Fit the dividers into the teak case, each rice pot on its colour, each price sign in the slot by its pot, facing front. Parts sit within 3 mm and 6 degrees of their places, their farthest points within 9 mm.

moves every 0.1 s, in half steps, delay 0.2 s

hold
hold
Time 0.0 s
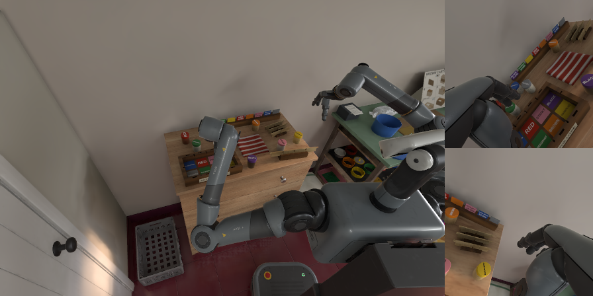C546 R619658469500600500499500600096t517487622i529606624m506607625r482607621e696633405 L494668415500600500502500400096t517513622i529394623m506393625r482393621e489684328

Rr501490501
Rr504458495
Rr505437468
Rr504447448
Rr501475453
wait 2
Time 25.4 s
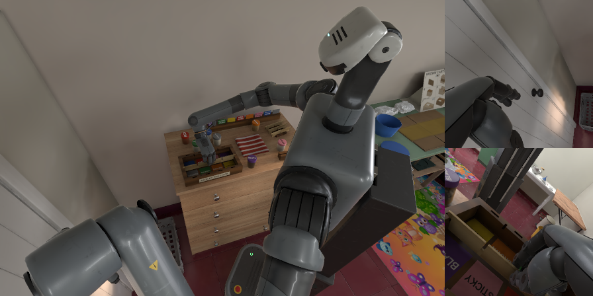C546 R487719440503600495541494409000t517540623i524555624m506554624r487535564e549632460 L436616287500600500589500455096t517513622i529394623m506393625r482393621e511632242

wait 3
Rt502511496i499494498m500495498
Rt500501500i500499500m500499500
Rt500499500i500501500m500501500
Rt500499500i500502500m500502500
Rt500498500i500502500m500502500
Rt500498500i500503500m500503500
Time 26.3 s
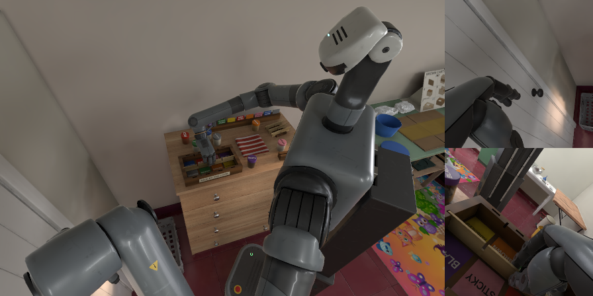C546 R487720440503600495541494409000t517539624i524556625m506555624r487535564e549632459 L436616287500600500589500455096t517513622i529394623m506393625r482393621e511632242

Rt500490500i501508500m500508500r500502501
Rt500489500i501509500m500510500r500504502
Rr500504502
Rm500505501r500503502
Rr500502501
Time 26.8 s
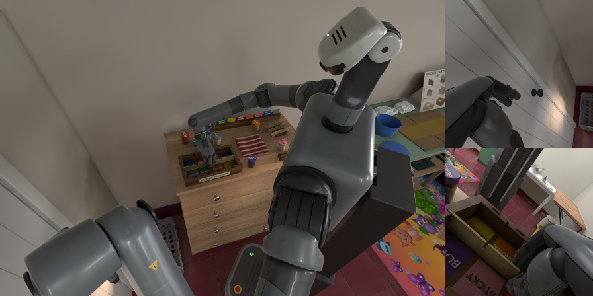C546 R487720440503600495541494409019t517529624i525565625m506564624r487537565e548632459 L436616287500600500589500455096t517513622i529394623m506393625r482393621e511632242

Rm500501500
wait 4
R502494501
R502486501e503486510
R502472501500502500500
R503460502
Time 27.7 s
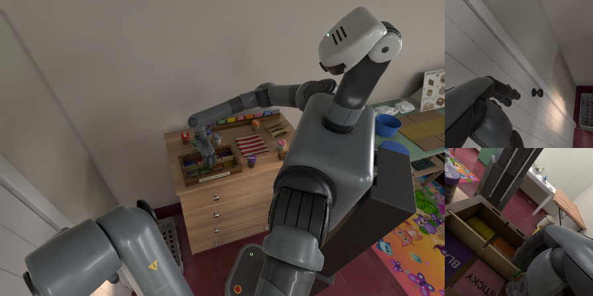C546 R487720440503600495541494409025t516526624i525567625m506567624r487540567e549632459 L436616287500600500589500455096t517513622i529394623m506393625r482393621e511632242

R510458507500508500500
R521466515500516500500
R531476525500526500500
R541484532498532499500
R546492536498536499500
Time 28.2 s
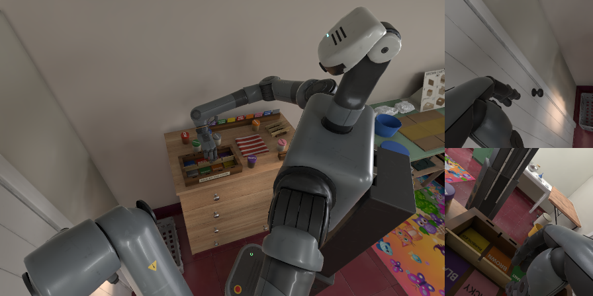C546 R489711442502600495535495406025t516526624i525567625m506567624r487540567e555627465 L436616287500600500589500455096t517513622i529394623m506393625r482393621e511632242

R548496537500538500500
R548498537500538500500e571472521
R548500537499538502500e566468518
R548500537500538500500e565472512
R546500536500538500500e563472508
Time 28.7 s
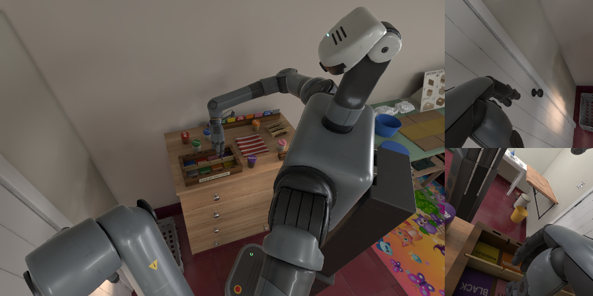C546 R499708450501600495506495400025t516526624i525567625m506567624r487540567e573621472 L436616287500600500589500455096t517513622i529394623m506393625r482393621e511632242

R546500536500538500500
R548502537498536499500
R548502537497536500500
R546500536499538502500
R545500537500538500500
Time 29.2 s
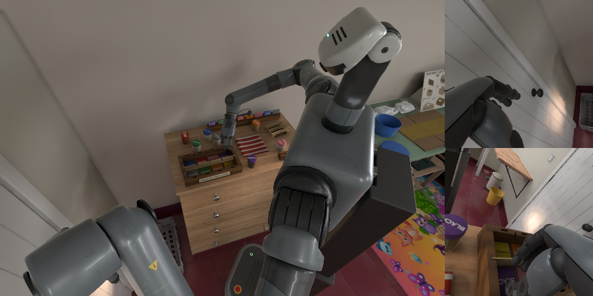C546 R513708461499600495468495406025t517526624i525567625m506567624r487540567e590613475 L436616287500600500589500455096t517513622i529394623m506393625r482393621e511632242

R548502537500538500500
R548502537500538500500
R546500536500538500500
R546500536500538500500
R548502537500538500500
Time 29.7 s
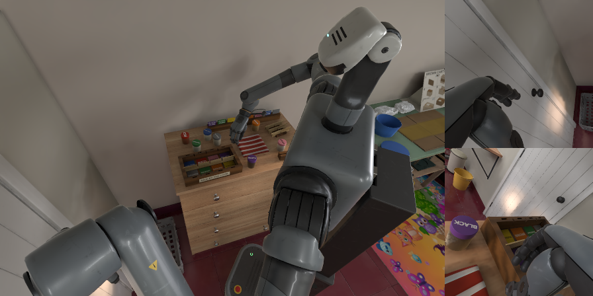C546 R526709471496600495437494423025t517526624i525567625m506567624r487540567e603604473 L436616287500600500589500455096t517513622i529394623m506393625r482393621e511632242

R548502537500538500500
R545500537500536500500
R546500536500536500500
R548502537500538500500
R543502533500534500500
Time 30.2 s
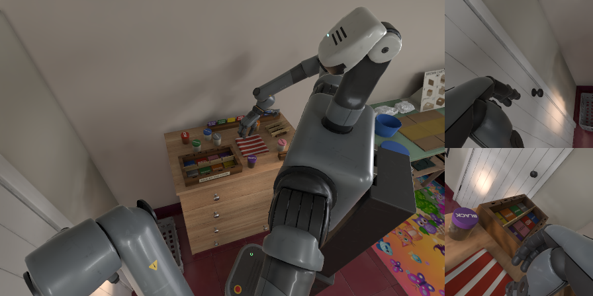C546 R537709479495600497416494447025t517526624i525567625m506567624r487540567e610595471 L436616287500600500589500455096t517513622i529394623m506393625r482393621e511632242

R533502526500528500500
R528500523500524500500
R530500519500522500500
R536500526500528500500
R543500533500534500500
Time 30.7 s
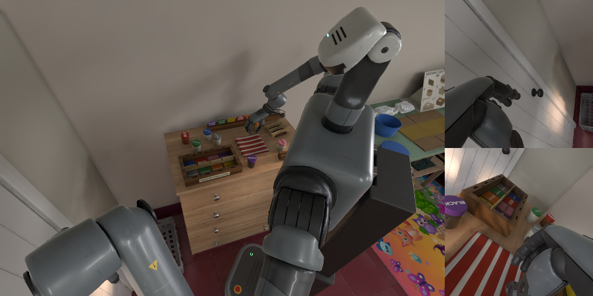C546 R548709488494600499403494477025t517526624i525567625m506567624r487540567e615591468 L436616287500600500589500455096t517513622i529394623m506393625r482393621e511632242

R548500537500536500500
R548500537500536500500
R548502537500538500500
R548502537501538498500e535504479
R548502537501538498500
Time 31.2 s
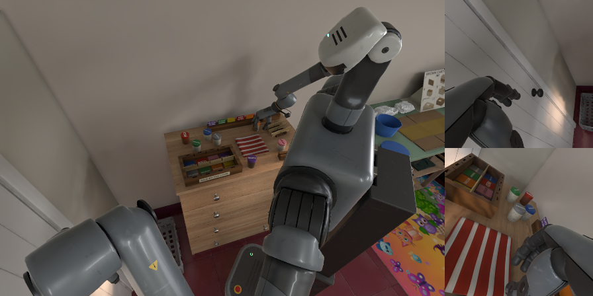C546 R559709497494600500400494506025t517526624i525567625m506567624r487540567e624592463 L436616287500600500589500455096t517513622i529394623m506393625r482393621e511632242

R546500536500538500500
R546500536500538500500e521500485
R546502536500538500500
R546502536502538501500
R546500536503538500500
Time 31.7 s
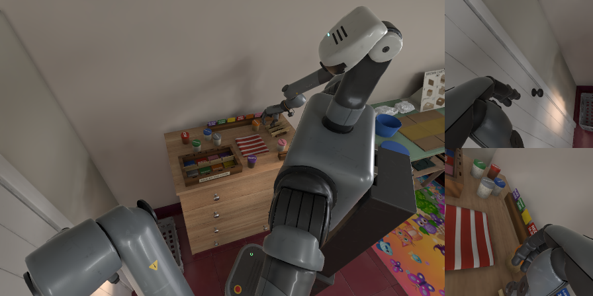C546 R572709507495600502409494541025t517526624i525567625m506567624r487540567e632592458 L436616287500600500589500455096t517513622i529394623m506393625r482393621e511632242

R546502536501538498500
R545504537500538500500
R544506534500536500500
R539508531500534500500
R535512527501528498500
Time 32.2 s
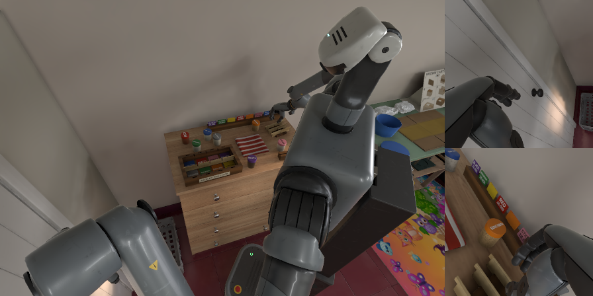C546 R584710517495600505429493570025t517526624i525567625m506567624r487540567e632590458 L436616287500600500589500455096t517513622i529394623m506393625r482393621e511632242

R526516522501522498500e476500517
R516518512500514500500
R504516505
R503512500
R501504498
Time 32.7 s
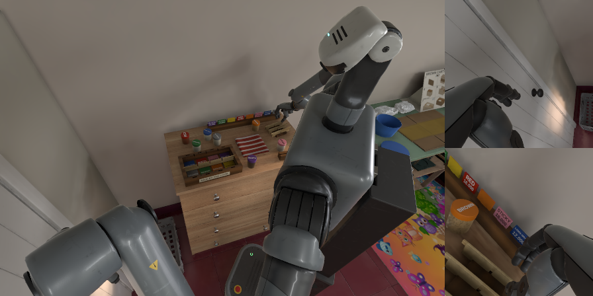C546 R592713523496600506447493585025t517526624i525567625m506567624r487540567e628590461 L436616287500600500589500455096t517513622i529394623m506393625r482393621e511632242

hold
hold
R485510504t500502500i500498500m500498500
R474522506498498499500t501505499
R477526508t500502500e478522516
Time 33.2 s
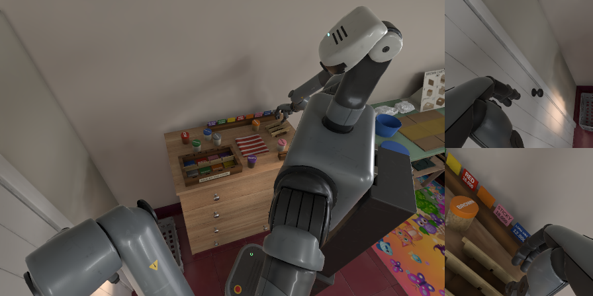C546 R593714523496600506447493585025t517526624i525567625m506567624r487540567e628592461 L436616287500600500589500455096t517513622i529394623m506393625r482393621e511632242

R492530504e489524509
R500524500e495518504
R501516496
R500508497
hold
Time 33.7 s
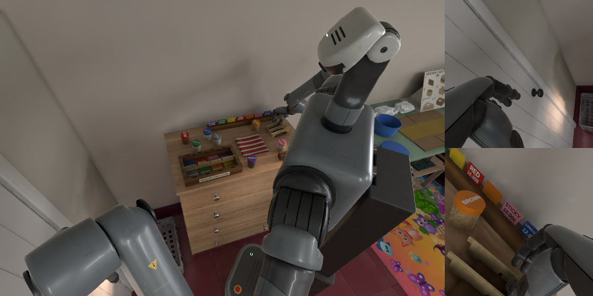C546 R589721525497600505447494584021t517528624i525565625m506565624r487540567e624598464 L436616287500600500589500455096t517513622i529394623m506393625r482393621e511632242

hold
hold
R501502498t500505500i499494500m500496500
R502502497
R502502497t500505500i499494500m500495500
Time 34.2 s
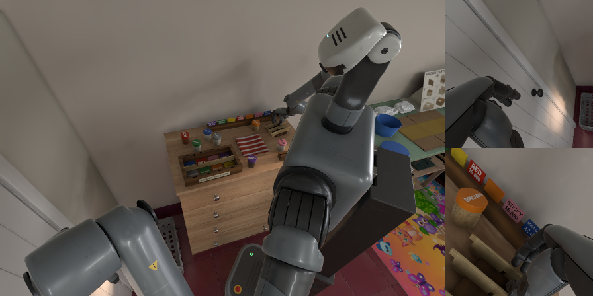C546 R589722524497600505447494584021t517528624i525565625m506565624r487540567e624599464 L436616287500600500589500455096t517513622i529394623m506393625r482393621e511632242

Rt500505500i499494500m500495500
Rt500505500i499494500m500495500
Rt500505500i499494500m500495500
Rt500505500i500495499m500495500
Rt500500499i500498499m500495500
